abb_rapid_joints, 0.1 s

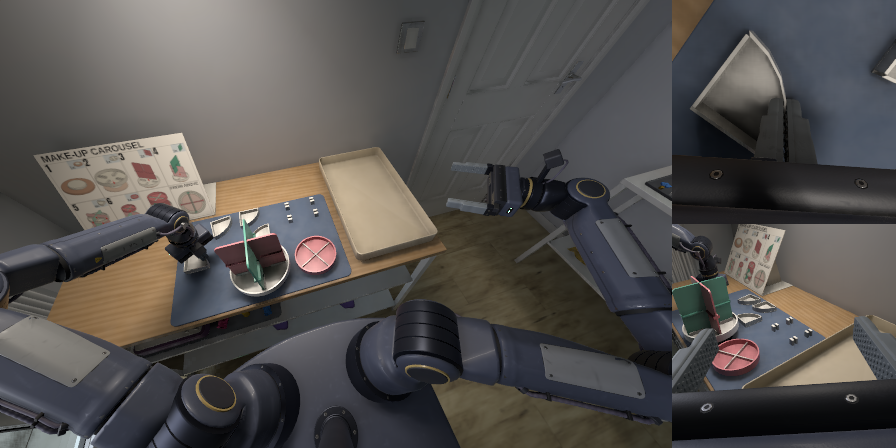R joints -55 -60 -67 101 4 71 98, 324 -405 324, 62 78 -13, 79 -61 6, 110. L joints 34 45 38 96 114 -56 72, 513 288 29, 11 8 -99, 59 -81 0, 1. Torso joints 485. Base. Camera 42 -23 689, 56 -18 -81, -30 -95 0
T_ROB_R: MoveAbsJ [-54.8,-60.2,-67.4,101.0,3.8,70.8,97.5], vmax, fine, tool0;
T_ROB_R: g_MoveTo 110.0;
T_ROB_L: MoveAbsJ [33.9,45.4,37.5,96.5,114.4,-56.2,72.3], vmax, fine, tool0;
T_ROB_L: g_MoveTo 1.3;
Set_torso [484.7];
Set_base [0.0,0.0,0.0];

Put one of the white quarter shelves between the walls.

T_ROB_L: MoveAbsJ [33.8,44.6,38.0,96.5,115.2,-56.9,71.9], vmax, fine, tool0;
T_ROB_L: g_MoveTo 0.0;
